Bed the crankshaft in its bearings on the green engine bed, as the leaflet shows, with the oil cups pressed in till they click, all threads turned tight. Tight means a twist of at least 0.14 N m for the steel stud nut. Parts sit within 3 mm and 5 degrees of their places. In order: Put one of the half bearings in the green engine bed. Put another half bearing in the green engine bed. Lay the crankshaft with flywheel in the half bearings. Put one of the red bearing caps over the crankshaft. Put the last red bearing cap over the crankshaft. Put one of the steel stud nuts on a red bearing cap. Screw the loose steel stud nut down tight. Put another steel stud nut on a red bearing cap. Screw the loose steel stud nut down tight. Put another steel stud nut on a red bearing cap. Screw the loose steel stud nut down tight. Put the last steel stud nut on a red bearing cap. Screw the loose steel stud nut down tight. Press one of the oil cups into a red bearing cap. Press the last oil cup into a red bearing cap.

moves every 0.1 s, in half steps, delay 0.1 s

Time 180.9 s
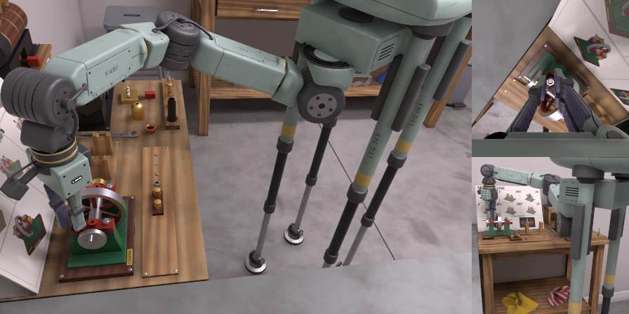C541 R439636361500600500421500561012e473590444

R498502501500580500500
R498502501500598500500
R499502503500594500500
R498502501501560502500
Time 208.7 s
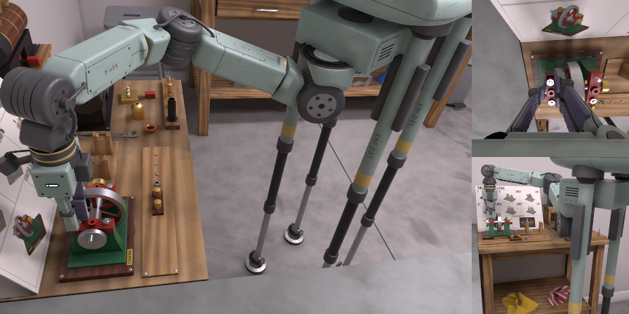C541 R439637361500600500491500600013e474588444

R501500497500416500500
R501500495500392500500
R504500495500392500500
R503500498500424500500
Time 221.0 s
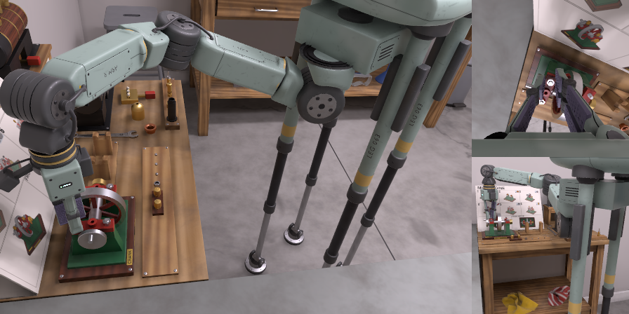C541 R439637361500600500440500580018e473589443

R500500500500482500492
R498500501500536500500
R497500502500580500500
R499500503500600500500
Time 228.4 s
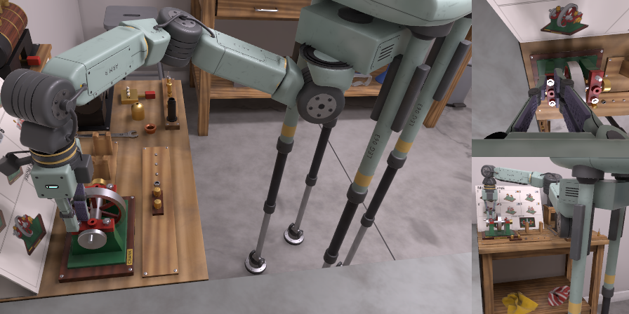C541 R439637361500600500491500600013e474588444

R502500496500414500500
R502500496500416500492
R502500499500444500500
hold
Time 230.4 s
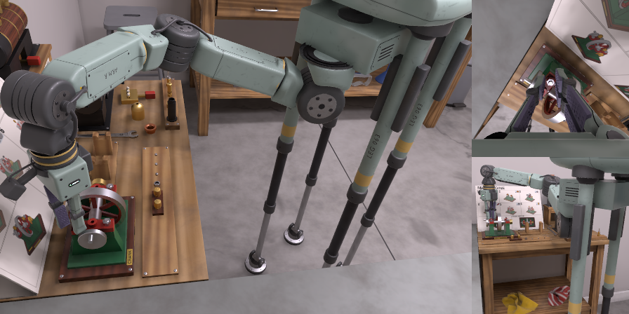C541 R439637361500600500426500567018e473591443

hold
R500500500500500500482
hold
hold
hold
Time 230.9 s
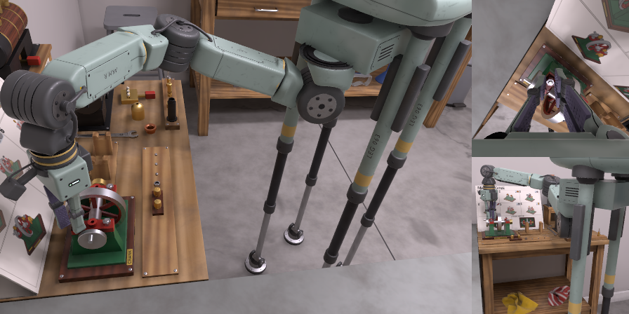C541 R439637361500600500426500567014e473591443

hold
hold
hold
R500500500500506500500
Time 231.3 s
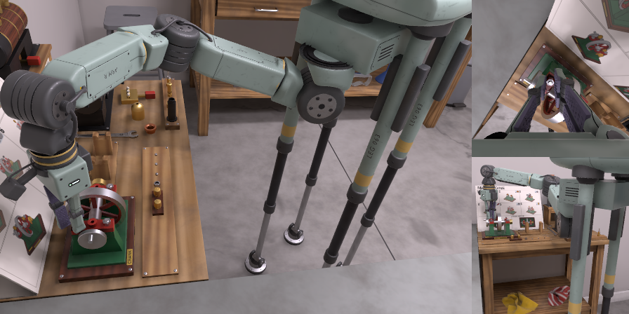C541 R439637361500600500426500567013e473591443

R500500500500512500500
R500500500500516500500
R500500500500516500500
R500500500500514500500
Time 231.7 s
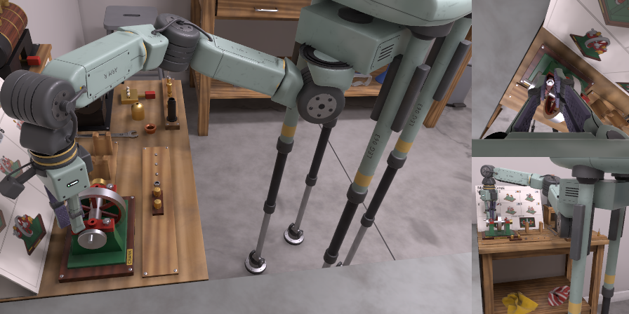C541 R439637361500600500431500572013e473590443

R500500500500514500500
R500500500500516500500
R500500500500516500500
R500500500500516500500
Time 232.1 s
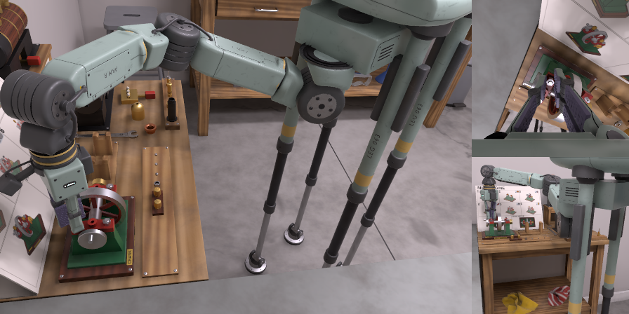C541 R439637361500600500439500579013e473590443

R500500500500514500500
R500500500500508500500
R500500500500504500500
hold
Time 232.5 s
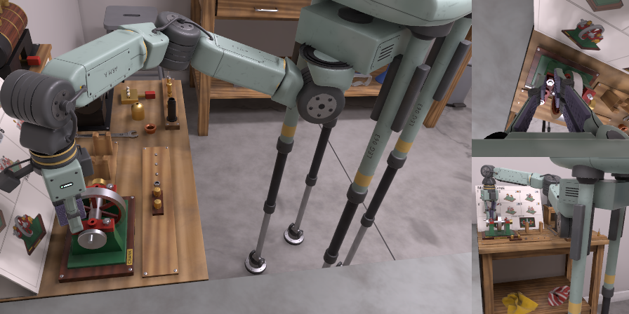C541 R439637361500600500446500584013e473590444

hold
R500500500500500500510
R500500500500500500505
hold
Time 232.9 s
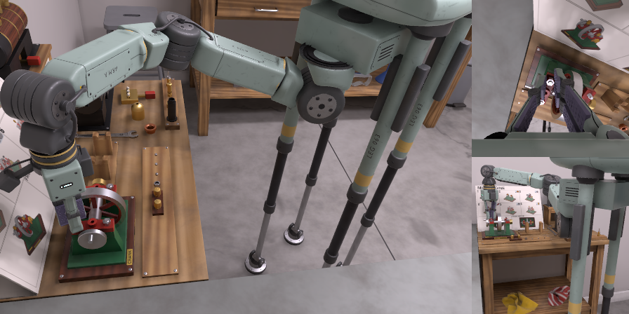C541 R439637361500600500447500585014e473590444

hold
hold
hold
R501500497500470500500
R501500497500444500500
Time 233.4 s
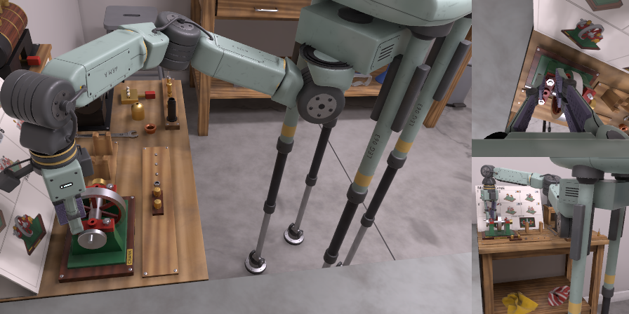C541 R439637361500600500441500580019e473590443

R502500499500454500500
R500500500
hold
hold
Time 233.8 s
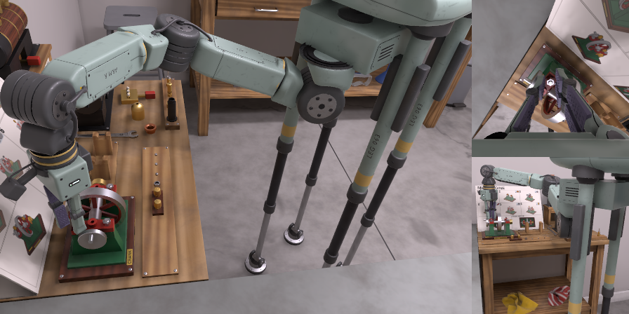C541 R439637361500600500425500567019e473591443

R500502500500500500481
hold
R500500500
hold
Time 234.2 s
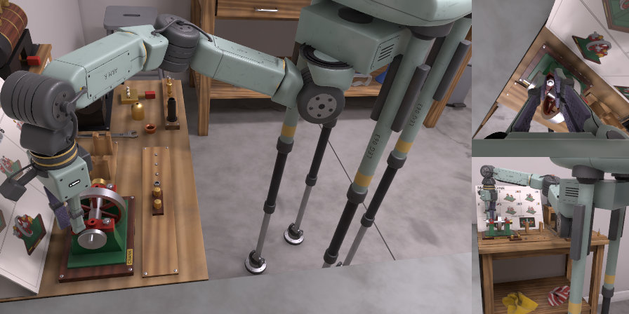C541 R439637361500600500425500567013e473591443

hold
hold
hold
hold
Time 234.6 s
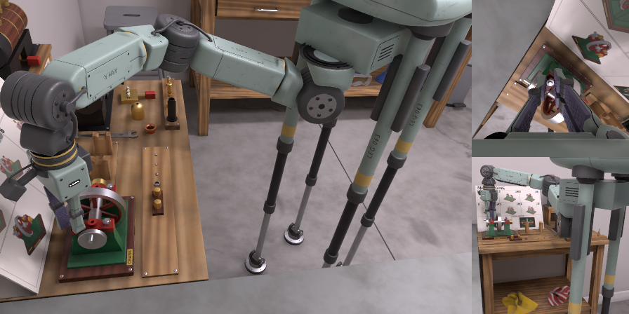C541 R439637361500600500425500566012e473591443

R500498500500504500500
R500498500500510500500
R500498500500514500500
R500498500500516500500
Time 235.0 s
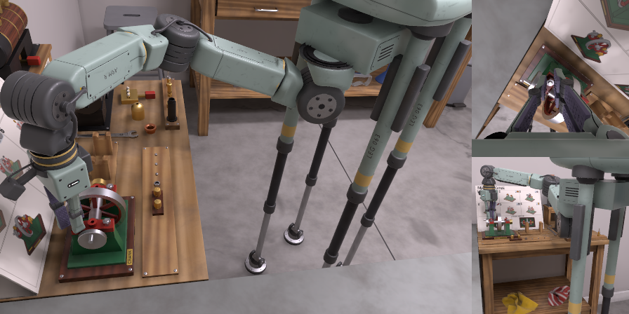C541 R439637361500600500428500570012e473591443

R500498500500514500500
R500498500500510500500
R500498500500508500500
R500498500500506500500
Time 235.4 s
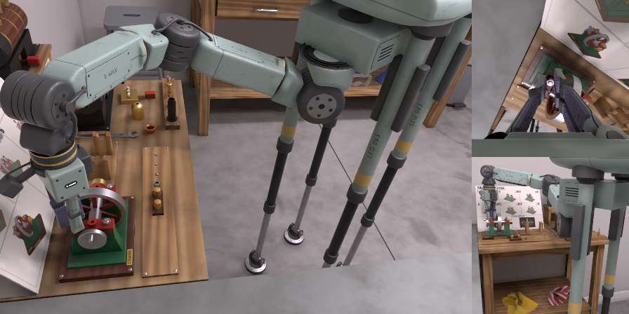C541 R439637361500600500434500575012e473590443

R500498500500506500500
R500500500500498500500
hold
hold
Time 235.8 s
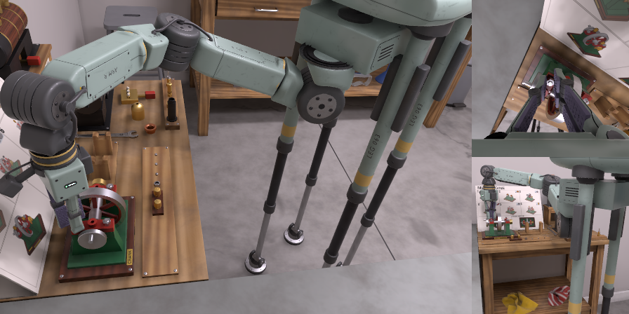C541 R439637361500600500434500575012e473590443

hold
hold
R500500500500502500510
R500500500500502500506
hold
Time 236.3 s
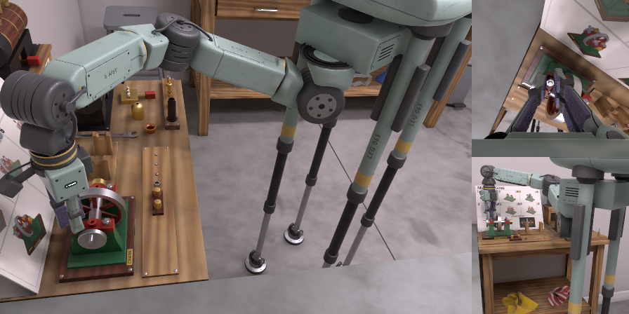C541 R439637361500600500435500576018e473590443

hold
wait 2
R500490500
R500478500
R501458502
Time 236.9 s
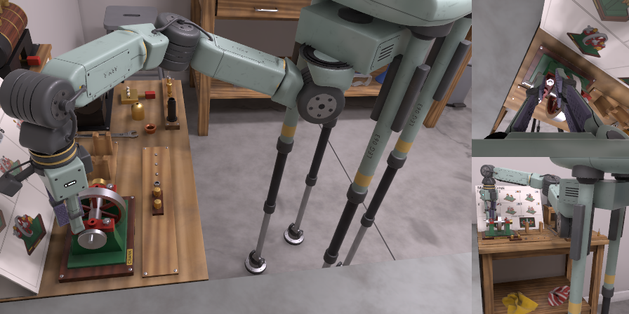C541 R439636361500600500435500576018e473590443

R503444505500498500503
R511446519500494500500
R519458535500490500500
R529478557500486500500
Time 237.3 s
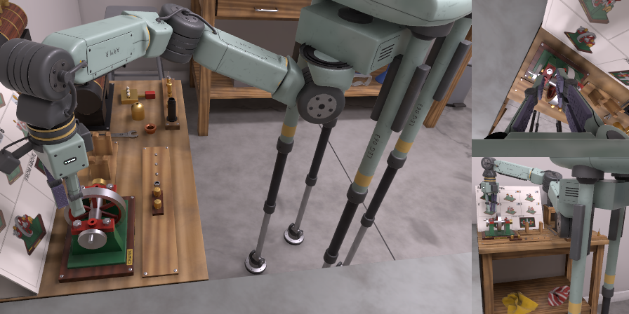C541 R441626363500600500433500574021e475585443

R540492571500482500500
R547500583500480500500
R549506590502478499500
R549524590502476499500
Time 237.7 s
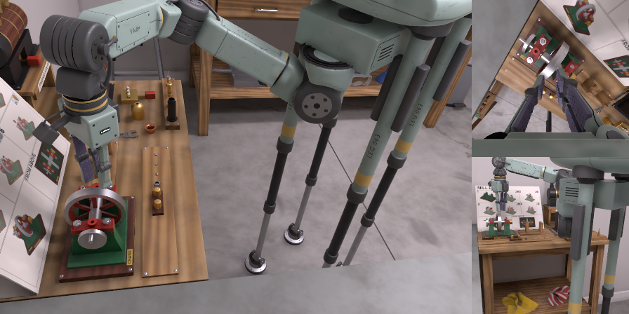C541 R449624379499600499424500565021e476583460

R546542585501474497500
R543558577501476497500
R540564571501478497500
R537568566502478499500
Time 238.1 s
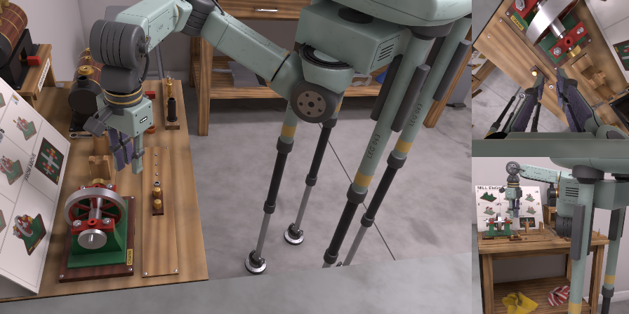C541 R459635398499600500413500549021e479589485

R532566562502478499500
R527558549501482497500
R522554536501486497500
R513546522500492500500
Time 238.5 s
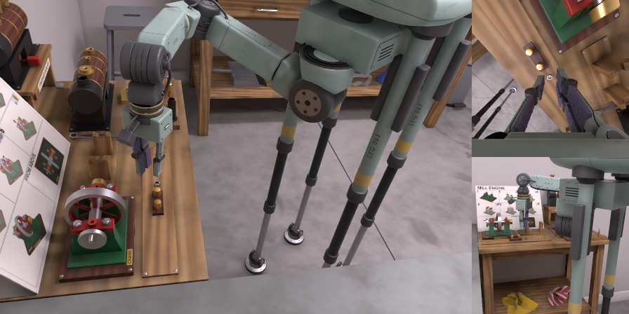C541 R465646408500600500407500537021e482595495

R508540514500496500500
R503530505
R499518503
R500508500
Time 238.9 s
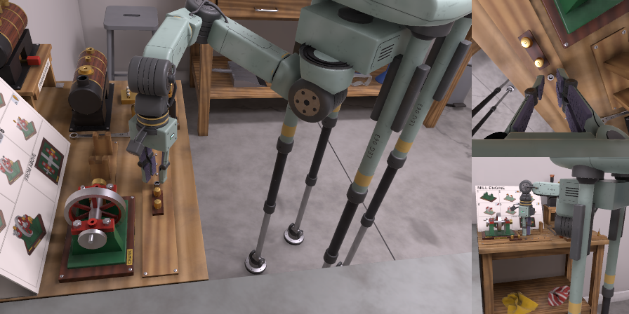C541 R466654410500600500406500534021e483600499

R500504500
hold
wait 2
R500502500
R500506500
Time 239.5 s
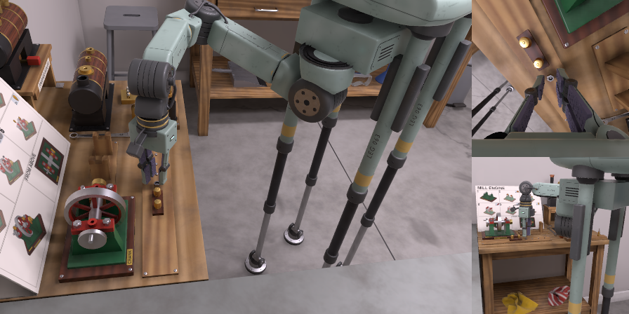C541 R466655410500600500406500534021e483600499

R500510500
R500512500
R500512500
R500512500
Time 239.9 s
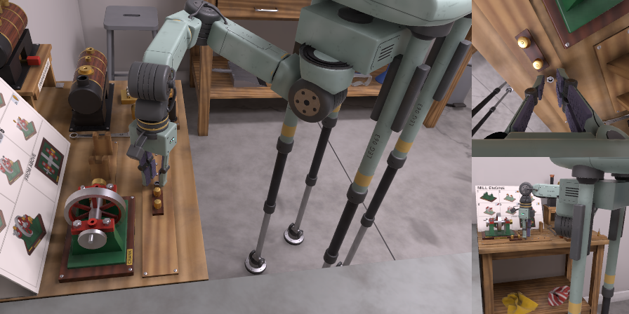C541 R466657410500600500406500534021e483601499

R498512501
R498510501
R500506500
hold
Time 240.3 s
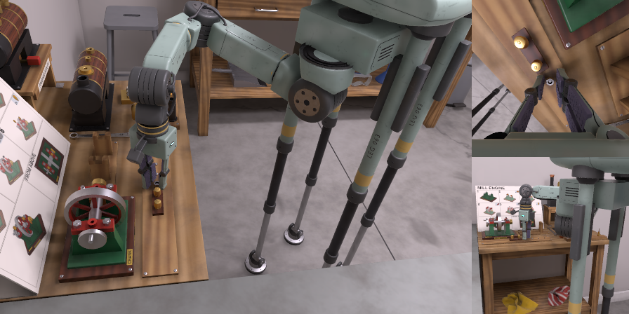C541 R466659410500600500406500534021e483602499

hold
R500500500500500500489
hold
hold
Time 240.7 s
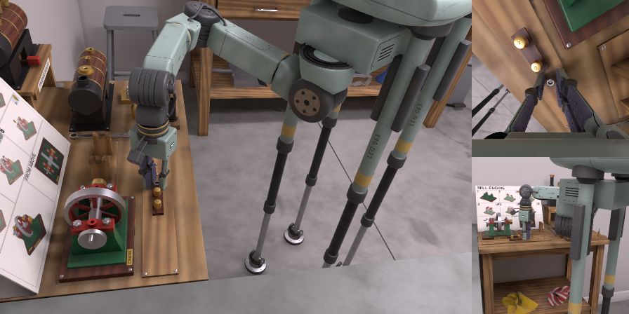C541 R466660410500600500406500534019e483602499

hold
hold
hold
R500488500500500500497
R499476498
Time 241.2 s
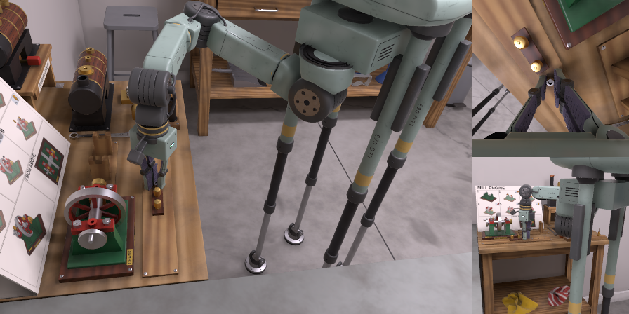C541 R466659410500600500406500534013e483602499

R496456498
R491438493500502500500
R479424480500504500500
R463420466500508500500
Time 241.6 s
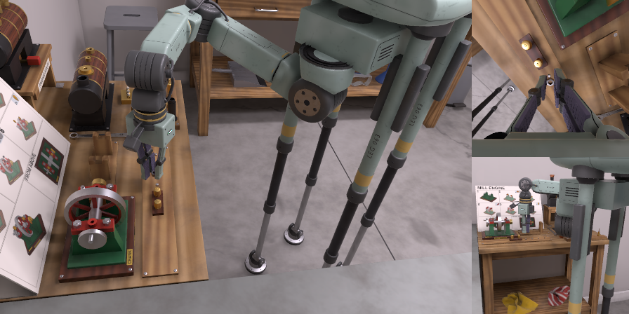C541 R465649409500600500406500535012e483598498

R452422454500512500500
R444430449500512500500
R438440444500512500500
R434452439500512500500
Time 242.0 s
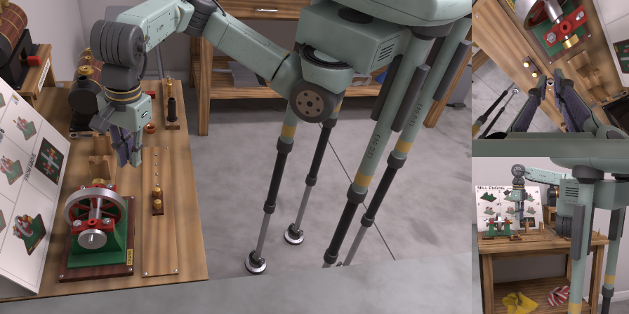C541 R454633400500600500409500543012e480590487

R434464439501512502500
R439474445501510502500
R448486452499510503500
R456496461499508503500
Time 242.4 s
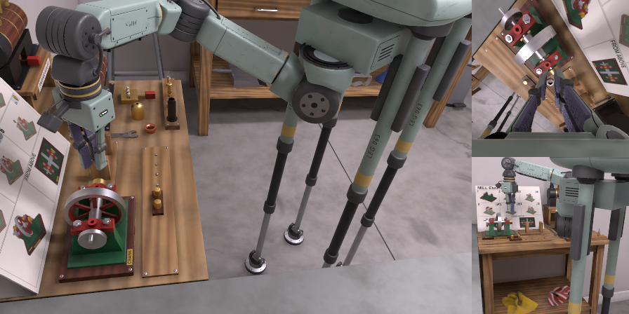C541 R441625387501600500413501550012e476586470

R469512475
R483524487500502500500
R492526495
R497520499
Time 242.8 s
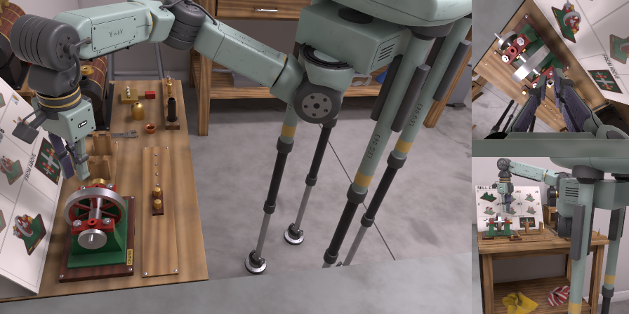C541 R436629383501600500415501553012e474587461

R500510500499500503500
hold
hold
hold
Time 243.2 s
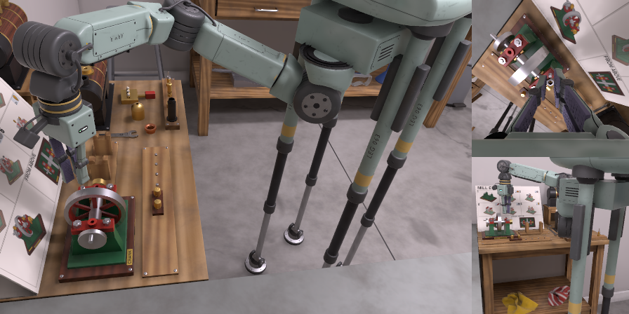C541 R436630383500600500415500553012e474588462

hold
R500504500
R502508499
R500512500
R500512500500498500500
R500512500
